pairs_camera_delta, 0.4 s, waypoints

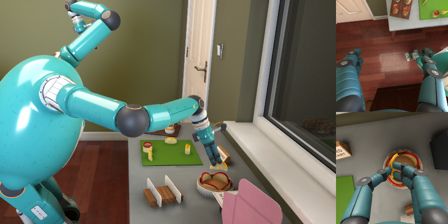R 179 181 1208, 38 88 29, 4 30 -95, 0, tips 0 -9 146, 12 9 147, -12 9 147. L -420 -340 1731, 33 90 28, -3 30 -95, 126, tips 0 75 145, 12 -74 147, -12 -74 147. Base. Camera 634, 5 -95 -30

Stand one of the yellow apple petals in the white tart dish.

R: position x=-3 y=+5 z=+0 rotation rx=+0.4 ry=+1.8 rz=+0.8 grip=-1 thumb thumb_x=+0 thumb_y=+1 thumb_z=+0 index index_x=+0 index_y=-1 index_z=+0 middle middle_x=+0 middle_y=-1 middle_z=+0 | L: position x=+0 y=+0 z=+0 | base forward=+0 left=+0 turn_left=+0.0
